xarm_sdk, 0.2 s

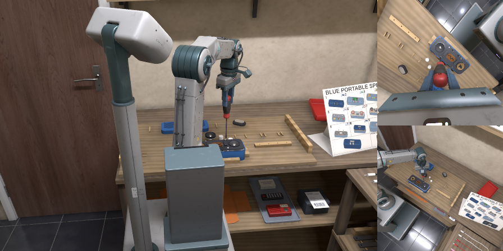R 416 -203 267, 1 0 -100, -71 70 -1, 31. Base. Camera -734 58 820, 87 -7 -49, -10 -99 -2
arm.set_servo_cartesian([416.4, -203.1, 267.4, -179.6, 0.6, -134.7])
arm.set_gripper_position(239)
base.move(0.0, 0.0, 0.0)

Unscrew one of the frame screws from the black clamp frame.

arm.set_servo_cartesian([416.0, -201.9, 267.3, -179.6, 0.6, -164.0])
arm.set_gripper_position(0)
